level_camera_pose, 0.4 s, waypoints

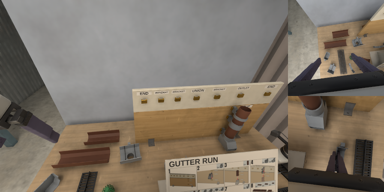R 613 638 314, -2 98 21, 100 0 8, 6. L -313 267 197, -4 94 34, 99 0 11, 128. Base. Camera 659, 0 54 84, 100 0 0
R653659328498598521600500508006 L422567299496594534599500511128 B500500500

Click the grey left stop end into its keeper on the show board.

R653656328498598521600500509000
